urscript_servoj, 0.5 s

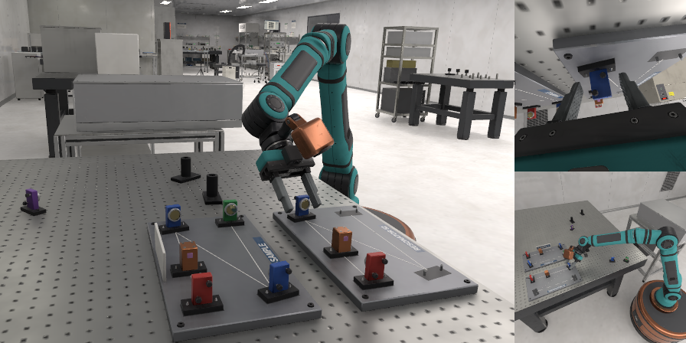R joints -16 23 88 50 48 -80, 893 375 47, 26 67 -70, -93 37 0, 57. Base. Camera 1641 862 354, -75 -61 -26, -64 77 3
servoj([-0.2845, 0.4056, 1.5436, 0.8654, 0.8407, -1.3933])
rq_move(122)
set_base([0.000, 0.000, 0.0000])

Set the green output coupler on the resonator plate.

servoj([-0.2831, 0.3882, 1.5076, 0.8303, 0.8839, -1.3466])
rq_move(117)
set_base([0.000, 0.000, 0.0006])
